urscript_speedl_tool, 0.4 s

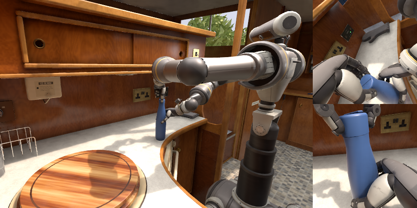R 34 347 961, -66 67 -33, -45 -1 89, 47, tips 14 10 104, 17 67 105, 4 71 105, -11 71 102, -23 67 92. L 39 226 964, 0 100 0, -7 1 -100, 26, tips 16 -20 104, 20 -59 105, 4 -57 105, -8 -36 47, -18 -35 43. Camera 1345, 1 25 97, 100 -4 0

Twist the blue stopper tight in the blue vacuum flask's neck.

speedl(in_tool([0.000, 0.000, 0.000, 0.00, 0.00, 0.00]), a=5) # right
rq_move(156) # right
set_thumb([-0.002, 0.000, -0.002]) # right
set_index([0.000, 0.000, 0.000]) # right
set_middle([0.000, 0.000, 0.000]) # right
set_ring([0.000, 0.000, 0.000]) # right
set_little([0.000, 0.000, 0.000]) # right
speedl(in_tool([0.001, -0.002, 0.000, 0.00, 0.00, 0.66]), a=5) # left
rq_move(222) # left
set_thumb([-0.004, 0.002, 0.002]) # left
set_index([0.000, 0.000, 0.000]) # left
set_middle([0.000, 0.000, 0.000]) # left
set_ring([0.000, 0.000, 0.000]) # left
set_little([-0.001, -0.002, -0.004]) # left
